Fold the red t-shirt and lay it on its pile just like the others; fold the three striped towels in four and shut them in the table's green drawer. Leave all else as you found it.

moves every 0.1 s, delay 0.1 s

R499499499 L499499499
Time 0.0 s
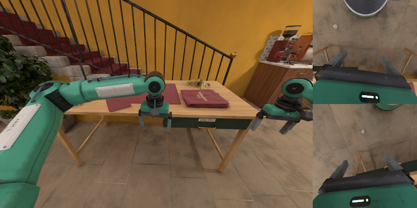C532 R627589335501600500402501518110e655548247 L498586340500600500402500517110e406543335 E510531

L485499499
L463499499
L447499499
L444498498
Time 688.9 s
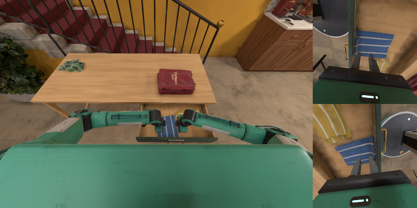C558 R537686316488599507499507400024e628616275 L508687317521598507501493600026e405622302 E500557

hold
hold
R499500499
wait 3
R498486507500506500503 L493486507
R496472516500513500504 L487472515500500500503
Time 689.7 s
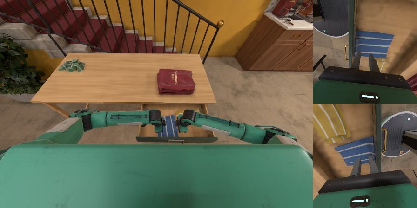C558 R537686316488599507499507400024e628617275 L508687317521598507501493600026e405622302 E500557

R494466520500515500500 L484466518
R495467519500515499500 L483468517
R495468518500515499500 L484467518
R495469519501515500505 L484470518500500501504
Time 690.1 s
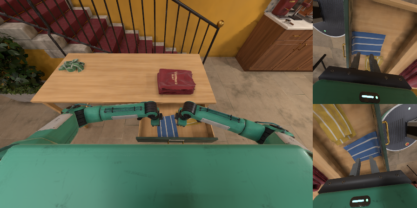C558 R536673324490599509478507403028e626616279 L502674324521597507500493600029e399615306 E500557

R493480521501516501500 L484480523
R491491525501517501503 L483491529501500502500
R489497526501518502500 L483497531501500503500
R489497526501518502500 L483497531501500504504
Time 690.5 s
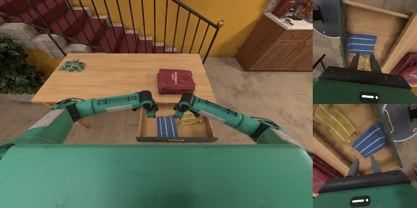C558 R533664334491599512455507411036e621617285 L495665335520598507501492600033e394608309 E500557

R490497525502517502500 L483497530501499503500
R490496525502517502505 L483496530502499503503
R490497525502517502500 L483497530502500503500
R490497526502518502503 L483497531501500503500
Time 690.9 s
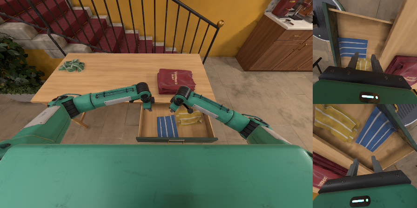C558 R529663345491598516432506427041e613620289 L487664349514599509500491600040e393604311 E500557

R490497526502518501500 L483497531501500503500
R490496525501517501503 L484496531501500503504
R490496525501517502500 L484496531502499503500e503489509
R490497525502517502500 L484496530502499503500
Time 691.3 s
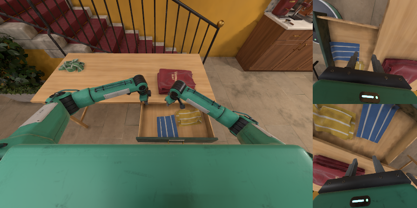C558 R525662357494598520415505447047e604623293 L480663363510599510501490599044e393600314 E500557

R491497526502518502500 L483496530501500503500
R491496525502518502505 L483496530501500503504
R491496525502517502500 L483496531502499503500
R490497525502517502503 L483496531502499503503
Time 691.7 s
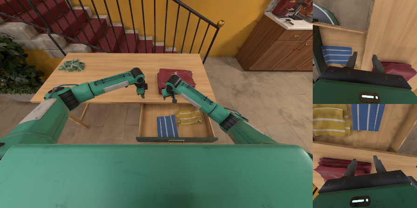C558 R520661369496597523404503472052e594624298 L473661377506599512501488599048e394595317 E500557

R490497525502517502500e476495514 L484496530502500503500
R492496523502516501500 L485496528501500503500
R495497513501510501500 L491498517
L497498505501500501500
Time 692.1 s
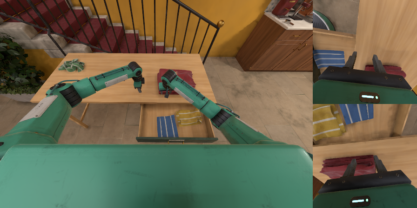C558 R516660381500597525400500499055e583623304 L465661391501599513501487599051e398592320 E500557

hold
L501498498
R501499499
hold
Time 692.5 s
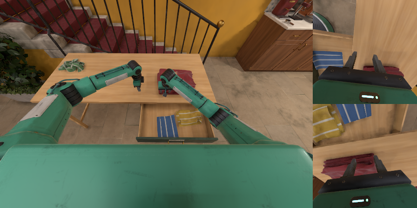C558 R516660381500597526400500501055e583623304 L465660392500599514501486599051e398592320 E500557

R501499500 L501500499
R501499500
L501499499
R501499499
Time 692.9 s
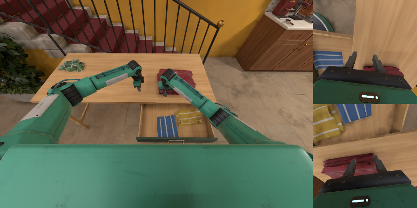C558 R516660381500597526400500500055e583623304 L465661392500599514501486599051e398592320 E500557

hold
hold
B500501500
B502504500
B504508500
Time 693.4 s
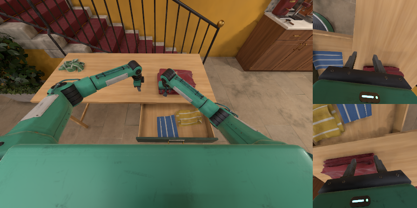C558 R516660381500597526400500500055e583623304 L465661392500599514501486599051e398592320 E500557

B506513500
B507518500
B509523500
B511526500
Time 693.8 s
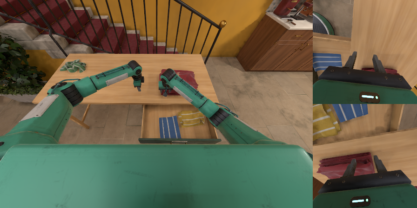C558 R516660382500597526400500500055e583623304 L465661392500599514501486599051e398592320 E500557

B513530500
B514535501
B516539501
B518542500
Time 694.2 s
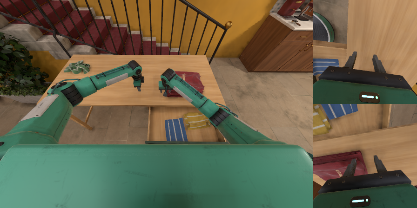C558 R516660382500597526400500500055e583623304 L465661392500599514501486599051e398592320 E500557

B519545500
B520549501
B522552501
B523555500
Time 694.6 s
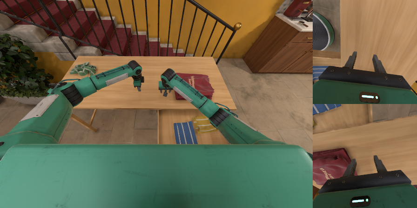C558 R516660382500597526400500500055e586623303 L465661392500599514501486599051e401592319 E500557

B524558500
B525560501
B526562501
B527564500
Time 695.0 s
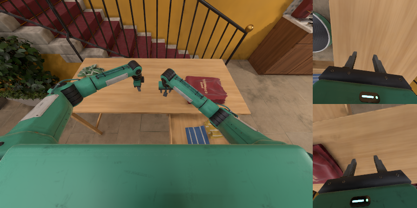C558 R516660382500597526400500500055e586623302 L465661392500599514501486599051e401592319 E500557

B527565500
B528567501
B528568501
B529568501
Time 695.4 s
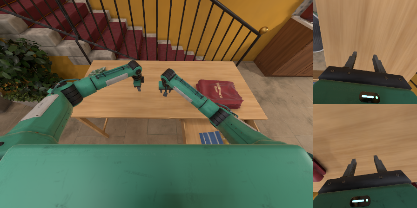C558 R516660382500597526400500500055e587623302 L465661392500599514501486599051e402592319 E500557

B529568501
B529568500
B528568500
B528568501
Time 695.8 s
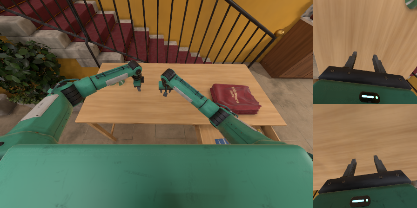C558 R516660381500597526400500500055e587623302 L465661392500599514501486599051e402592318 E500557

B528567501
B527565501
B526564501
B526563500
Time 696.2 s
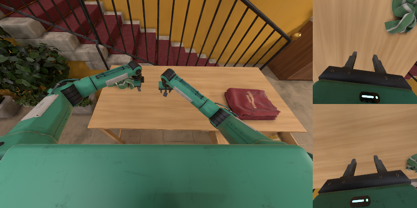C558 R516660381500597526400500500055e587623302 L465661392500599514501486599051e402592318 E500557

B526560500
B525558500
B523555501
B522552501
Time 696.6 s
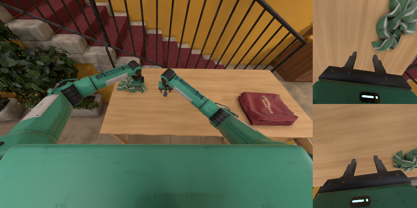C558 R516660381500597526400500500055e584623303 L465661392500599514501486599051e399592320 E500557

B521550501
B519547500
B517543500
B516539500
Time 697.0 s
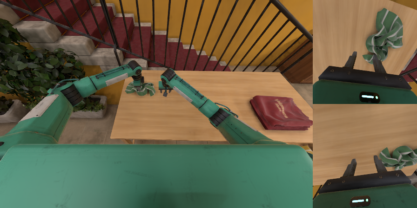C558 R517660381500597526400500500055e586623302 L465661392500599514501486599051e401592319 E500557

B515535500
B513531500
B511527501
B510523501
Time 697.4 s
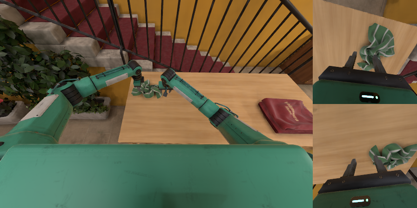C558 R517660381500597526400500500055e584623303 L465661392500599514501486599051e399592320 E500557

B508518500
B506514500
B504510500
hold
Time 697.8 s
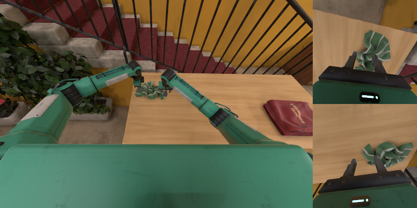C558 R517660381500597526400500500055e584623303 L465661392500599514501486599051e399592320 E500557

hold
hold
hold
hold
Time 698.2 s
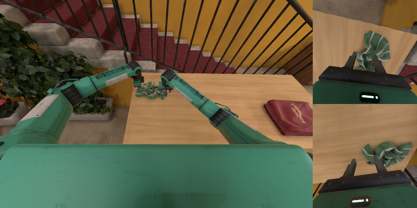C558 R516660381500597526400500500055e583623304 L465660392500599514501486599051e398592320 E500557

hold
hold
hold
hold
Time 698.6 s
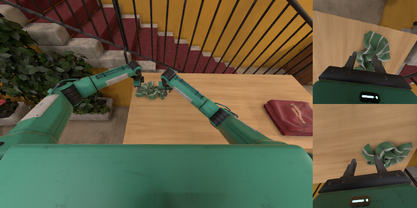C558 R516660381500597526400500500055e583623304 L465661392500599514501486599051e398592320 E500557

R500510505499497500500 L496511504498500500500
R500522511499493500497 L491523509496500500500
R500527514499492500500 L489528511496499500500
R499526514499492500500 L489527511496499500500
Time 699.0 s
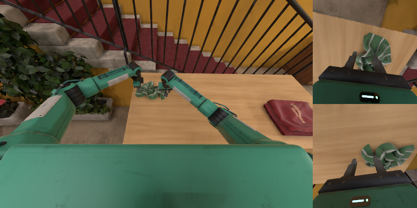C558 R516668386498597524400500492052e581623305 L462669395500600509500491600051e402595320 E500557

R499525513499492500500 L489527510496500500500
R500525512499491500500 L489526510496500500500
R500525512499491500500 L490526510496499500500
R500523512499493500497 L491525510496499500500
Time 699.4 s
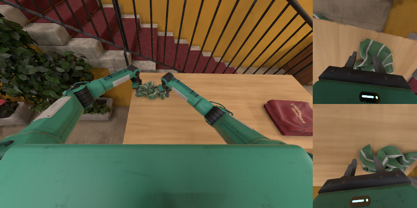C558 R516678391496598521402500481052e578622306 L458680400500600503500497600051e409598321 E500557

R500513507500496500497 L494515506
R500503501500498500497
R500498498500500500497 L500498498
R500498498500500500497
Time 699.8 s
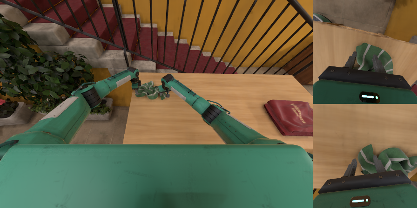C558 R515684394495598520403500475049e574621307 L455686402501600500499500600051e416600322 E500557

hold
hold
hold
hold
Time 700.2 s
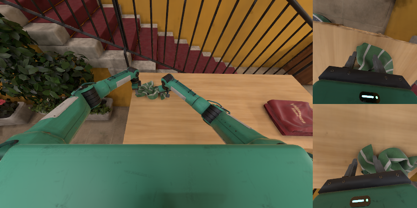C558 R515684394495598520403500475049e574621308 L455686402500600500499500600051e416600322 E500557

hold
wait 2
R500499498 L499497498
hold
hold
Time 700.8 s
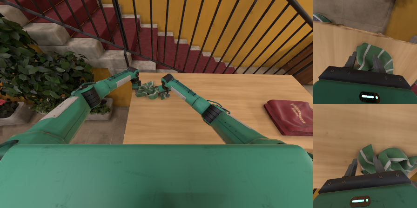C558 R515683394495598520403500475049e574621307 L455685402500600500499500600051e415600322 E500557

hold
R499506500501500500497 L500506499
R499513501501500500495 L501514501500500500497
R499517501 L501517501
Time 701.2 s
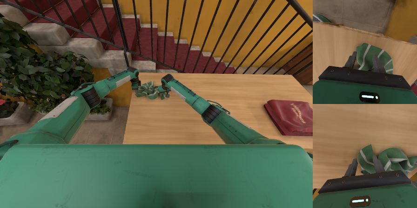C558 R515685394495598521403500475046e573621308 L455686402500600500499500600051e416600322 E500557

R499516502 L500516501
R499512500 L500512499
R500508499 L500508498
R500506498 L500506498
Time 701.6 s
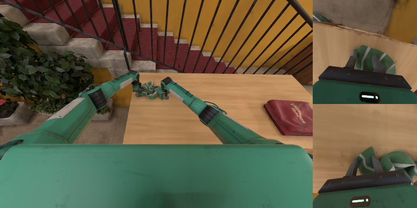C558 R514692395495598521403500475044e569622307 L455694403500600500499500600048e424603322 E500557

R500505499 L500506498
R500504499
hold
hold
